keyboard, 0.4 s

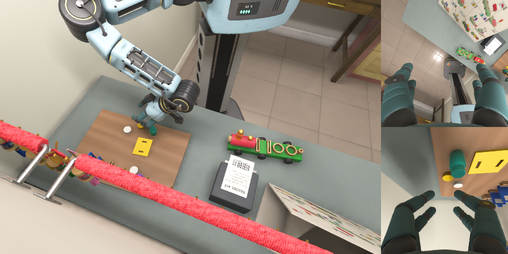R -149 596 401, -67 71 21, -29 1 -96, 34, tips 18 -25 131, 19 25 131, -19 26 131, -19 -25 131. L 522 201 285, 0 100 0, -97 0 -24, 112, tips 19 66 131, 19 -66 131, -19 -66 131, -19 66 131. Base. Camera 1463, 2 86 51, 100 -3 0

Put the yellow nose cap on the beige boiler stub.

R> a7 f2 s1
